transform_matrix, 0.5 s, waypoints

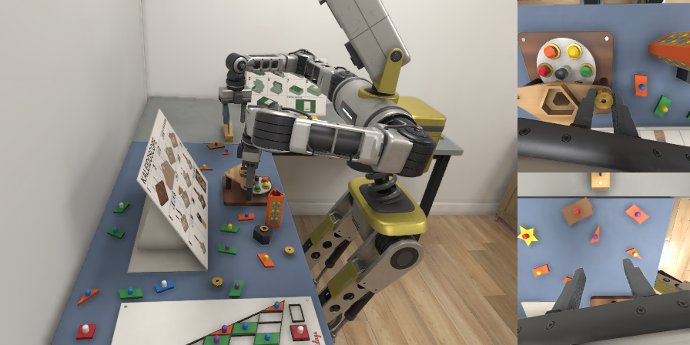R 380 -400 152, -1 0 -100, -97 -23 0, 56. L 345 -75 87, 0 0 -100, 24 97 0, 25. Base. Camera 489 899 675, -15 -86 -49, -99 12 9
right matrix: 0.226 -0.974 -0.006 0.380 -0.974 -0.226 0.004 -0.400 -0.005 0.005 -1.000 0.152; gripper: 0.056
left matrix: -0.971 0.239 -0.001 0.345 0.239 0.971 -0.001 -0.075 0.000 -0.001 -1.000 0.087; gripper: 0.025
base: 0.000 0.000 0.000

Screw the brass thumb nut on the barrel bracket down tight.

left matrix: -0.779 0.628 -0.001 0.345 0.628 0.779 0.000 -0.075 0.001 -0.001 -1.000 0.087; gripper: 0.015
